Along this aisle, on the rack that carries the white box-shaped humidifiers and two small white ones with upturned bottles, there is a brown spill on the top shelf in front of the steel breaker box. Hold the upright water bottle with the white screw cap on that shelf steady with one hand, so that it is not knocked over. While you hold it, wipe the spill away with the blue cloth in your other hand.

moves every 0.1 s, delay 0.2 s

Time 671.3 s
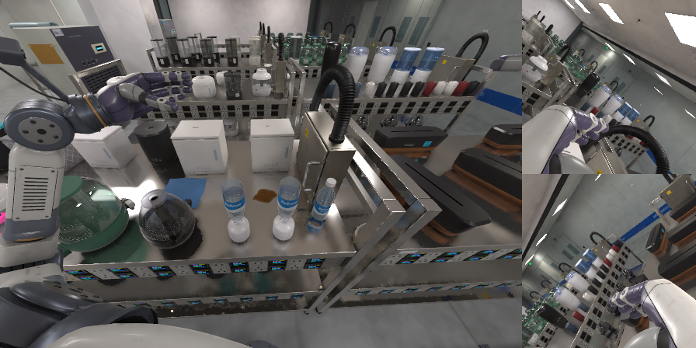C542 R582510310478510597597504522096t515488623i521606624m504606625r487607622l472604602e638533229 L457528346599508508507517402096t515512623i521394624m504394625r487393622l472396602e381598279 E517542

hold
L501500500
L503501501501501501500
L505502502501502503500e501498505
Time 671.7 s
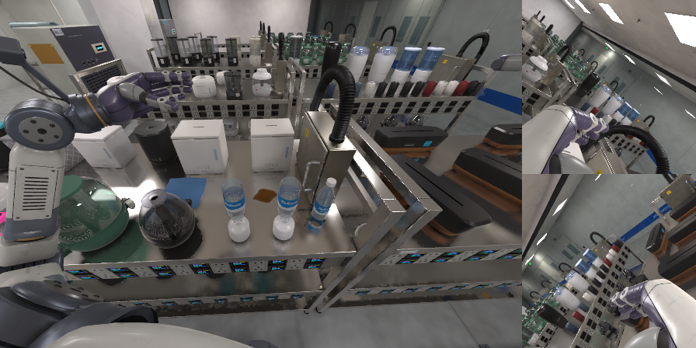C542 R582510310478510597597504522096t515488623i521606624m504606625r487607622l472604602e638533229 L457528346599508508507517402096t515512623i521394624m504394625r487393622l472396602e381598279 E517542

L508503504502503504500e502497508
L510504505502504505500e503497510
L512506506503505506500e503495512
L514507506504506508500e503494514
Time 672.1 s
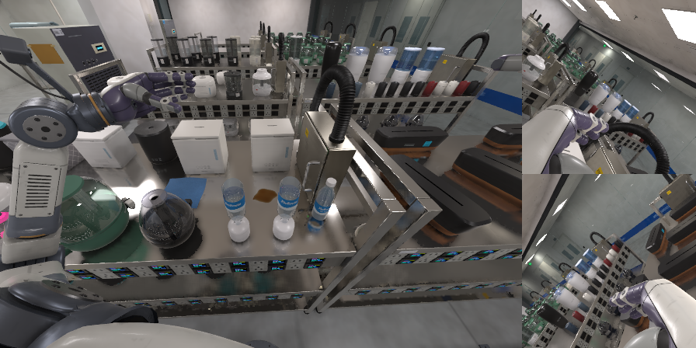C542 R582510310478510597597504522096t515488623i521606624m504606625r487607622l472604602e638533229 L459529346599511506504518402096t515512623i521394624m504394625r487393622l472396602e382597281 E517542

L517508506505507509500e503492515
L518508507506508510500e504490517
L520509508507509511500e504489518
L521511508508509512500e505488519
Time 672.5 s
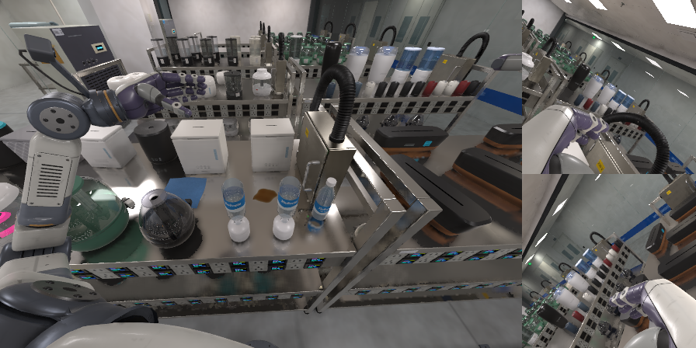C542 R582509310478510597597504522096t515488623i521606624m504606625r487607622l472604602e638533229 L465532348598521498493524403096t515512623i521394624m504394625r487393622l472396602e383594287 E517542

L521513508508510513500e504486519
L521514508509511514500e504484519
L520514508510511515500e503481519
L519515508512512516500e504479519
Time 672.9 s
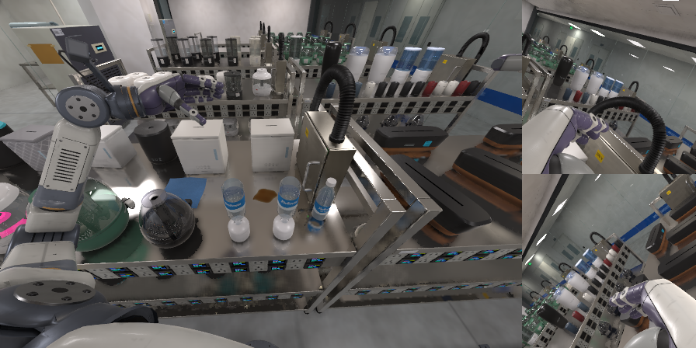C542 R582509310478510597597504522096t515488623i521606624m504606625r487607622l472604602e638533229 L472537351592537489477531408096t515512623i521394624m504394625r487393622l472396602e385589295 E517542

L517517509512512516500e503478517
L515518510512512517500e502476516
L512519511513512517500e502475515
L508519511513513517500e501474513
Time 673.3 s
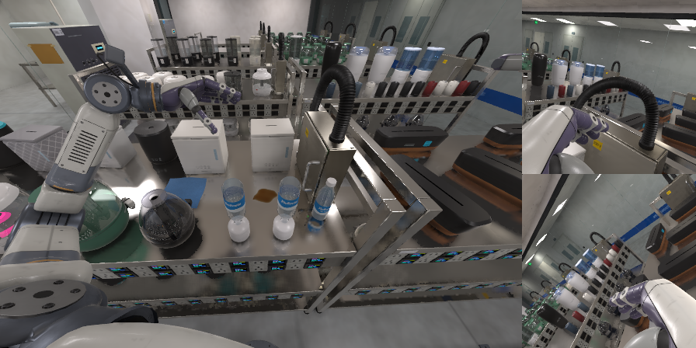C542 R582509310478510597597504522096t515488623i521606624m504606625r487607622l472604602e638533229 L478543354582555483458536417096t515512623i521394624m504394625r487393622l472396602e386583300 E517542

L504520512514513516500e500472511
L499519514514513516500e499472509
L494519515514512516500e499473507
L489518516513512515500e499472505
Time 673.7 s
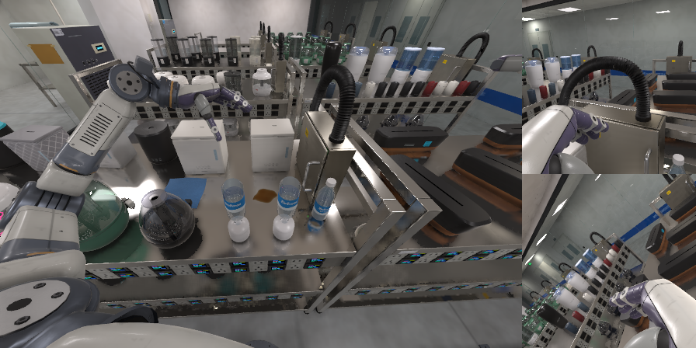C542 R582510310478510597597504522096t515488623i521606624m504606625r487607622l472604602e638533229 L481552358562576482435537434096t515512623i521394624m504394625r487393622l472396602e386571306 E517542

L485517516513512515500e497472502
L480516517513511514500e496472500
L475515517513511513500e496475499
L472513518512510512500e495476497
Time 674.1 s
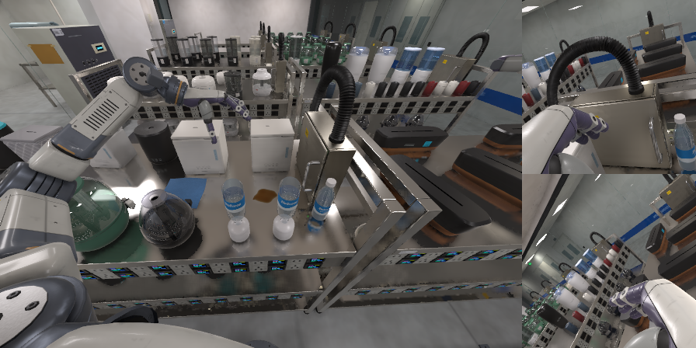C542 R582510310478510597597504522096t515488623i521606624m504606625r487607622l472604602e638533229 L477559364545588486420533449096t515512623i521394624m504394625r487393622l472396602e386563307 E517542

Re500500500 L468511517511510511500e495477496
L465509517510509510500e495478493
L463508515510509509500e495480493
L462507514510508508500e495481493
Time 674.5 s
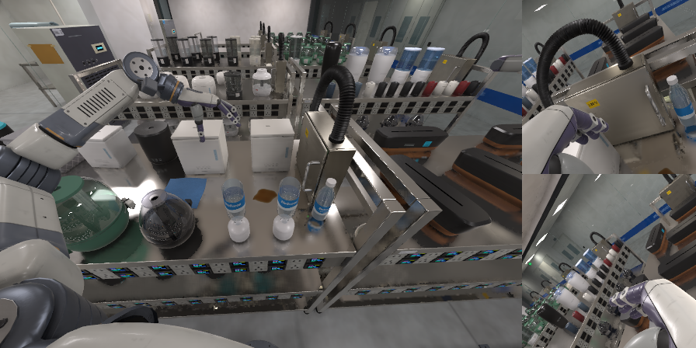C542 R582510310478510597597504522096t515488623i521606624m504606625r487607622l472604602e638533229 L466564371529596496410525466096t515512623i521394624m504394625r487393622l472396602e384554306 E517542

L461506513509508507500e494484491
L461505511509507506500e494485491
L461504510508507506500e494487490
L462504508508506505500e494488490
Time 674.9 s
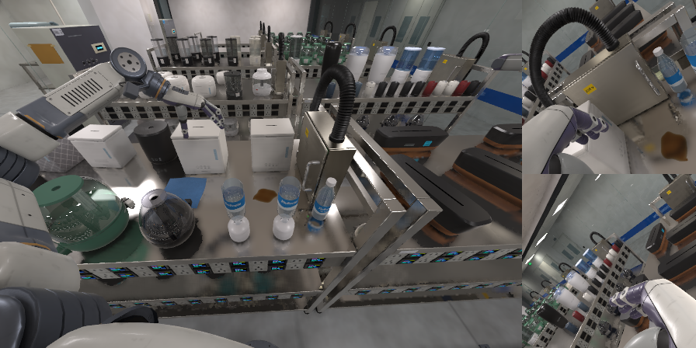C542 R582509310478510597597504522096t515488623i521606624m504606625r487607622l472604602e638533229 L452567376518598505404519479096t515512623i521394624m504394625r487393622l472396602e382547303 E517542

L464502507507505504500e495489491
L466502506507505503500e495491491
L468502504506504503500e495494492
L471502503505504503500e496495493
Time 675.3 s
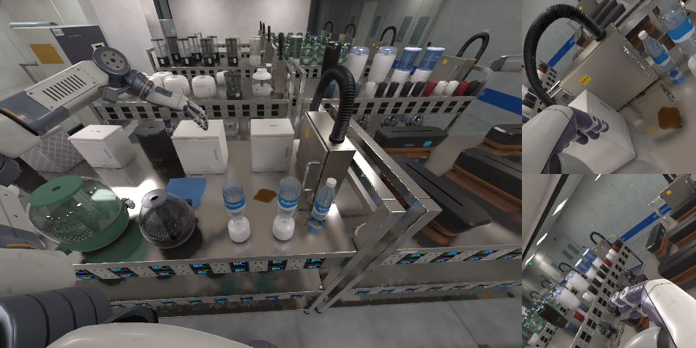C542 R582509310478510597597504522096t515488623i521606624m504606625r487607622l472604602e638533229 L436568380512598515402514489096t515512623i521394624m504394625r487393622l472396602e380541299 E517542

L474501502505503502500e496495494
L478501502504503502500e497496494
L482501501504502501500e497497496
L485501501503502501500e498498496
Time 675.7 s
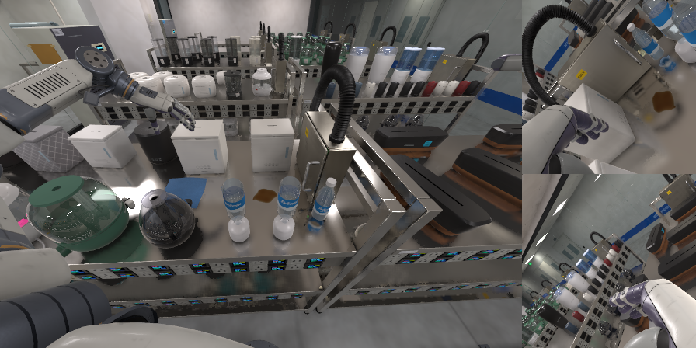C542 R582510310478510597597504522096t515488623i521606624m504606625r487607622l472604602e638533229 L425569381511597521401512495096t515512623i521394624m504394625r487393622l472396602e378540296 E517542

L489501501e499498498
L493501500501501501500
L497500500
hold
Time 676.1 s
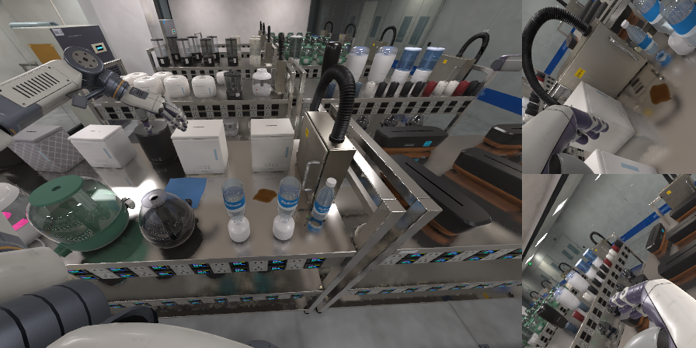C542 R582509310478510597597504522096t515488623i521606624m504606625r487607622l472604602e638533229 L419569382510597524401511498096t515512623i521394624m504394625r487393622l472396602e377539295 E517542

hold
L500500500
hold
R499501501t500505501i500495501m500495500r500495500l500497502 L499501500t500495501i500505501m500506500r500506500l500504502
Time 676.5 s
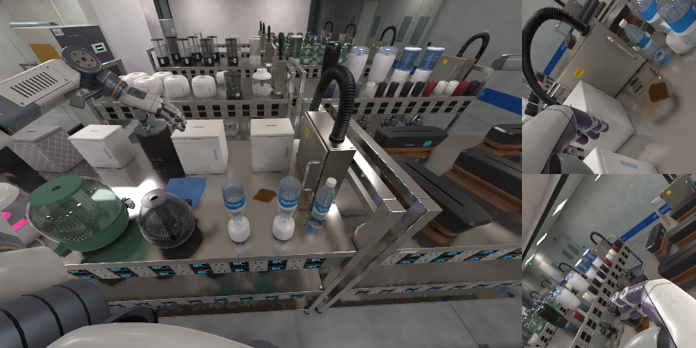C542 R582509310478510597597504522096t515488623i521606624m504606625r487607622l472604602e638533229 L419569382509597524401510498096t515512623i521394624m504394625r487393622l472396602e377539295 E517542

R493506508498500502500 L499506500t500489501i500512501m500512500r500512500l500509505
R486514517495500504500m500495500r500495500l500497502 L498511500499501500500t500492501i500507501m500512500r500512500l500508504
R475524526493500505500t500506501i500497500m500499500 L497519501t500494500i500505500m500505500r500505500
R467532531491499504500t500501500i500499500m500499500 L496524502498502501500t500498500r500502500
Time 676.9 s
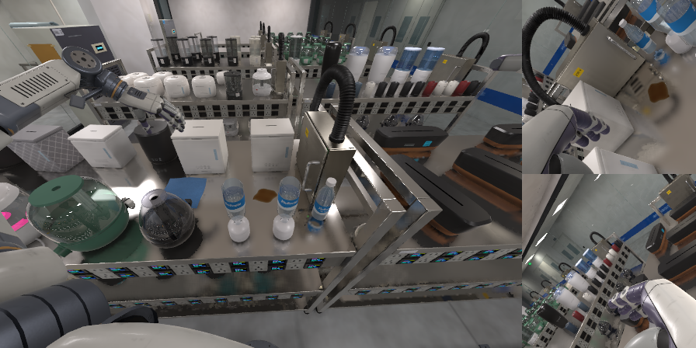C542 R581511312477511597597505522094t515492624i521601625m504602625r488602622l472602604e637532234 L419570382509597524401510498087t515504624i521403626m504402625r487402622l472401605e377540295 E517542

R462538531491500503500e479488554 L496528502498502502500t500492501i500505500m500501500r500501500
R461540527491501502500t500498500i500501500e474480548 L496527501t500497500i500501500
R463543523491503501500i500501500e469470542 L496526500499502501500t500492501i500503501m500504500
R465545520492504499500e462464538 L496525498499502501500t500502500i500499500m500501500
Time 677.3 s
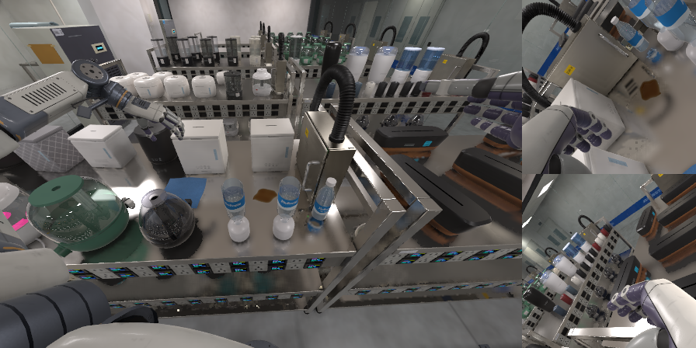C542 R569523322476521595597513521091t515494624i521600625m504601625r488601622l472601604e630527252 L417579381508597522400509500078t515498625i521407626m504405625r488406622l472405607e377542295 E517542

R467548518493507496500e455463541 L497525498498503501500
R469551516495508493500e447464542 L497527499498502501500i500499499
R474554514498509491500e438468543 L496527501498502501500t500502499
R481556510501509490500e435475540 L496528502498502501500
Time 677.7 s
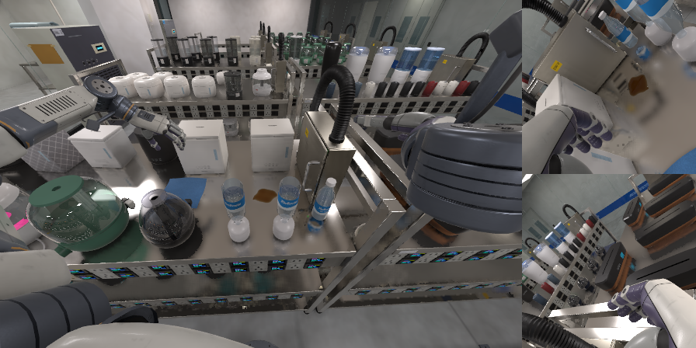C542 R556541330483530594598512514092t515493625i521600625m504601625r488601622l472601604e613514268 L416589381508598520400507503077t515498625i521407626m504407625r488406622l472405607e378543297 E517542

R490559505501506492500e439484534 L496526501498502501500
R498559502500503496500e449494527 L497525500499502502500
R503554500500501499500e466507524 L498522499499502502500e503509504
R503547499 L499519499499502501500e502510504
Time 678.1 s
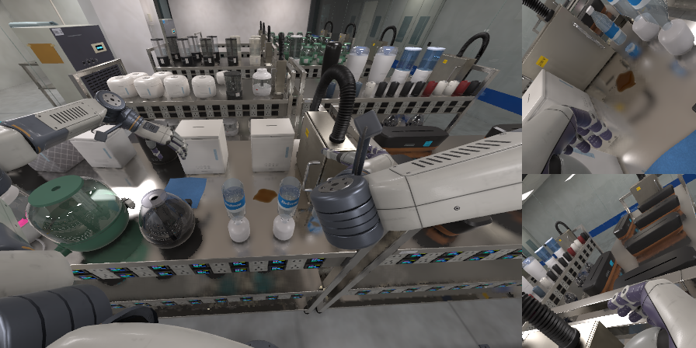C542 R550563333496531595600500504092t515493625i521600625m504601625r488601622l472601604e591507280 L415599381507598517400506505078t515499624i521407625m504407625r488406622l472405607e379545299 E517542

R503537499 L499515500e501510503
R501528500 L499512500499501501500
R500515500
hold
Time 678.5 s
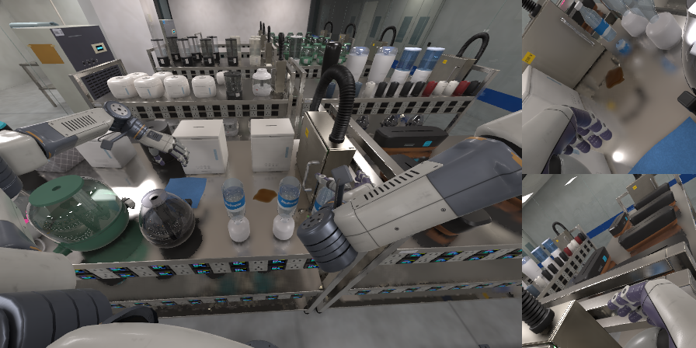C542 R550578333496530595600500504092t515493625i521600625m504601625r488601622l472601604e585512287 L414605381506599516400505507078t515500624i521407625m504407625r488406622l472405607e379548300 E517542

R500500499
hold
L500500500
R500505501 L500503501
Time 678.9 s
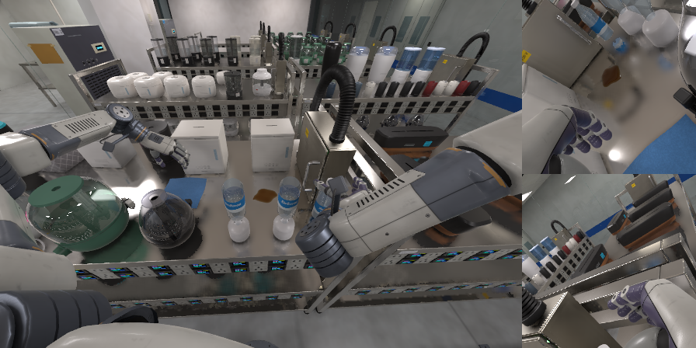C542 R551582333496530595600500504092t515493625i521600625m504601625r488601622l472601604e584515289 L414607381505599515400504508078t515500624i521407625m504407625r488406622l472405607e380548300 E517542

R499513501499501500500 L500506501498499500500
R498525501 L500511501497498501500
R498534501 L500515501495497501500
R498540501500501500500 L501518501495497501500
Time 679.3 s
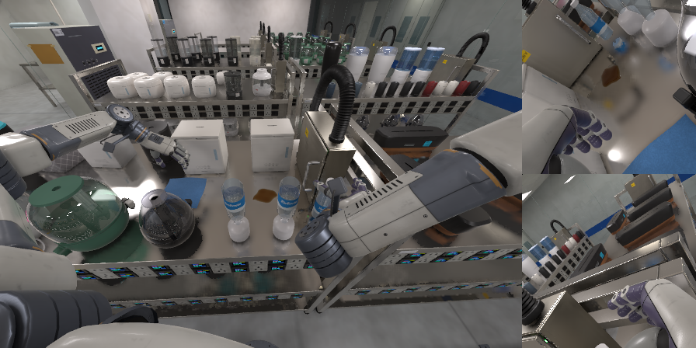C542 R551584333497531595600500503092t515493625i521600625m504601625r488601622l472601604e584517290 L414608381505599514400504507078t515500624i521407625m504407625r488406622l472405607e380549301 E517542

R499543501 L501519502495497501500
R502542504500502500500 L501518502495497502500
R506541506 L500519501496497502500
R511540510 L501519500496497501500
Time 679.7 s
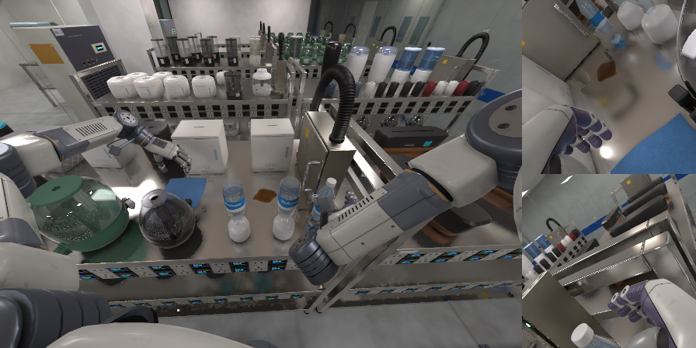C542 R550597333498531595600500502092t515493625i521600625m504601625r488601622l472601604e579528296 L414614381503600508400503503078t515500624i521407625m504407625r488406622l472405607e382550304 E517542

R515536514 L500519499497498501500
R515531519 L501519500497498501500
R512522523 L501519501
R507514524 L501518501499499500500
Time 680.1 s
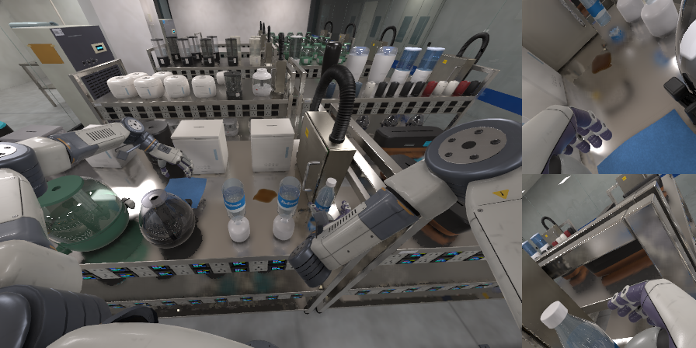C542 R554614338499531595600500501092t515493625i521600625m504601625r488601622l472601604e578541300 L414622381501600503400501499078t515500624i521407625m504407625r488406622l472405607e385553307 E517542

R503508523e508507499 L499516500499499500500
R501504520e510510498 L499513499
R500502516 L500510499
R501502511 L501506500
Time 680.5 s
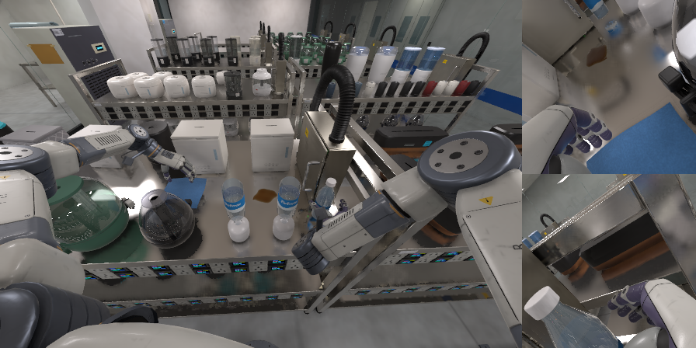C542 R556619347499531595600500501092t515493625i521600625m504601625r488601622l472601604e580545299 L414629381501600501400501498078t515500624i521407625m504407625r488406622l472405607e386555308 E517542

hold
hold
hold
Rt500504500i500495500m500495500r500495500l500496502 L499506500499500501500
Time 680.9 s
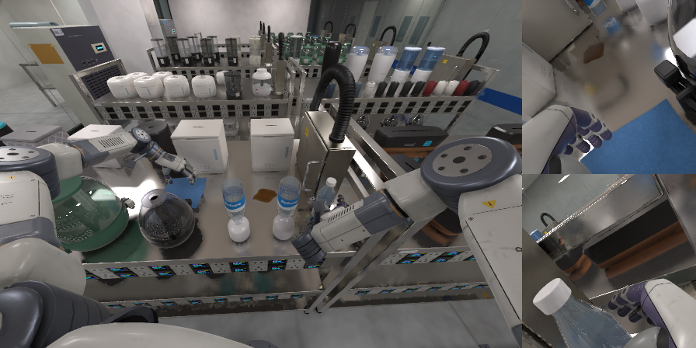C542 R557620350499531595600500501092t515493625i521600625m504601625r488601622l472601604e581545300 L414631381501600501400501498078t515500624i521407625m504407625r488406622l472405607e386555309 E517542

L499512500
Rt500504500i500495500m500495500r500495500 L499518500e503513501
Rt500503500i500495500m500495500r500495500l500497502 L500519500e502514500
Rt500504500i500495500m500495500r500495500l501497501 L499517500e503509501
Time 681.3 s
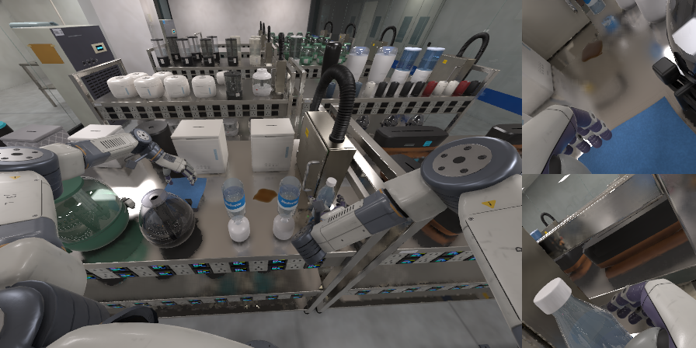C542 R557619350499531595600500501085t515497625i521596625m504597625r488597622l472598606e581545300 L414632381500600500400500498078t515500624i521407625m504407625r488406622l472405607e387556310 E517542

Ri500495500m500495500r500495500l501496502 L499513500
Rt500503500i500495500m500495500r500495500l500494502
Rt500503500i500495500m500495500r500495500l500495501
Rt500503500i500495500m500495500r500495500l500494501 L501500500
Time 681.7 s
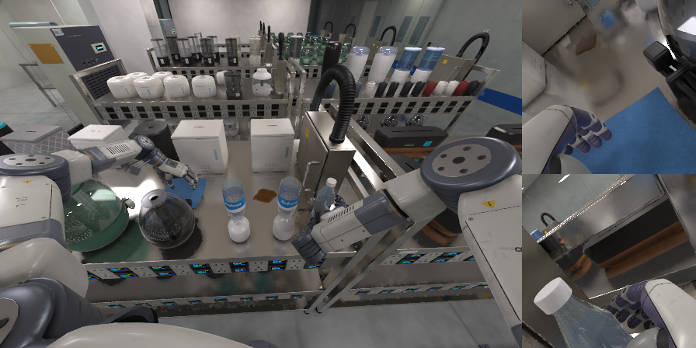C542 R557620350499531595600500501074t515501625i521590625m504591625r488591622l473592608e581545300 L413639381500600500400500498078t515500624i521407625m504407625r488406622l472405607e389561311 E517542

Rt500503500i500495500m500495500r500495500l500495500
Rt500503500i500495500m500495500r500495500l500495500
Rt500503500i500495500m500495500r500495500l500496500
Rt500503500i500495500m500495500r500495500l500496500
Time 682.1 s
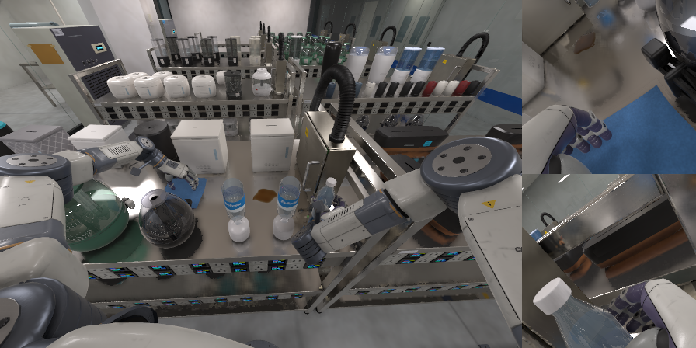C542 R557620350499531595600500501064t515505625i521584625m504585625r488584622l473584609e581545300 L414640381500600500400500498078t515500624i521407625m504407625r488406622l472405607e388561311 E517542

Rt500503500i500495500m500495500r500495500l500496500
Rt500504500i500501500m500495500r500495500l500496500
Rt500504500i500502500m499500500r500495500l500496500
Rt500504500m500501500r500495500l500496500 L499501500
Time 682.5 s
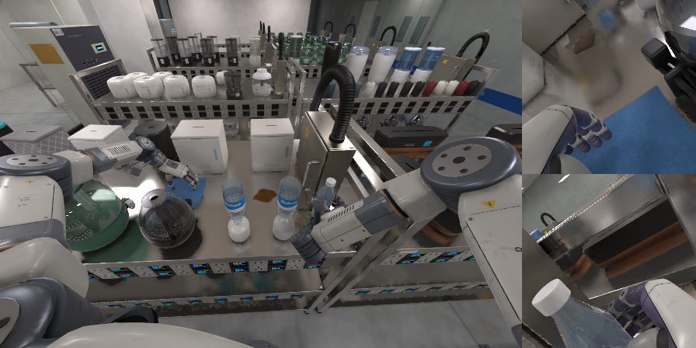C542 R557620350499531595600500501056t515508625i521578625m504579625r488578622l473579609e581545300 L414640381500600500400500498078t515500624i521407625m504407625r488406622l472405607e388561311 E517542

Rt500505500r500495500l500496500 L499503500
Rt500505500r500500499l500496500 L500504500
Ri500498500m500498500r500499500l500502500 L500505500
Rt500510499i500494500m500497500 L500504500
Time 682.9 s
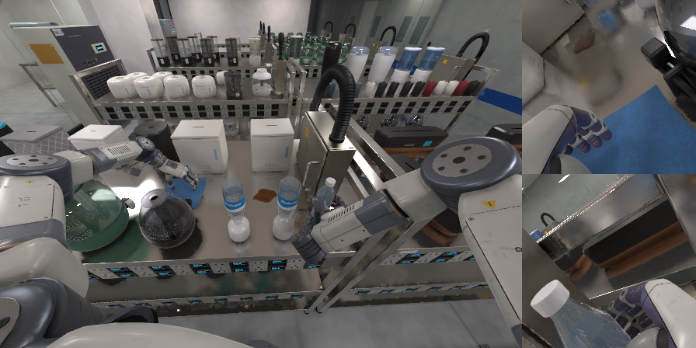C542 R557620350499531595600500501054t515512625i521581625m504580625r488575622l473574609e581545300 L413640381500600500400500498078t515500624i521407625m504407625r488406622l472405607e389561311 E517542

Rt500515498i500491499m500495499r500498500 L500504500
Rt500515498i500493499r500497499 L500504500
Rt501517498i500491499m500493499l500497500 L500505500
Rm500493499 L500505500
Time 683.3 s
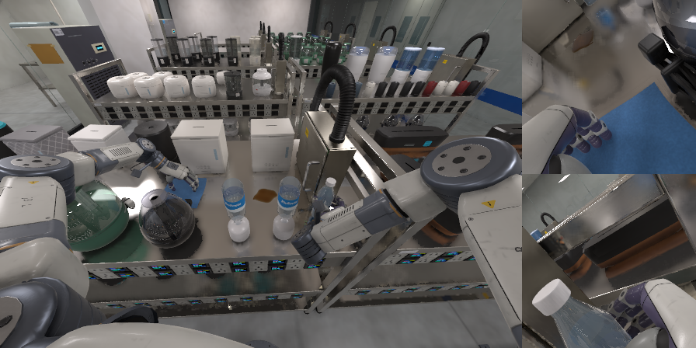C542 R557620350499531595600500501050t515514625i521578625m504579625r487576622l473577609e581545300 L414642381500600500400500498078t515500624i521407625m504407625r488406622l472405607e389562311 E517542

hold
hold
Lt500496500i500503500m500502501r500502500l500504502
Lt500493500i500506500m500505500r500505500l501512502
